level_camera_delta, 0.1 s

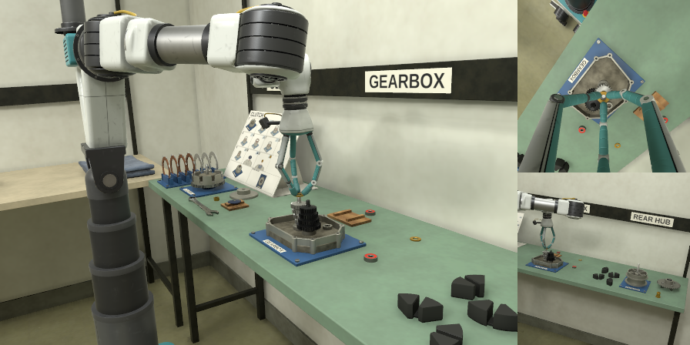R 84 289 1041, 0 100 0, 79 0 62, 13, tips 0 -12 199, 11 6 199, -12 7 199. Base. Camera 416, -1 22 97, 100 6 0

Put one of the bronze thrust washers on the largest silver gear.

R500513500501500499487t500505498i493496497m508496497 B500500500
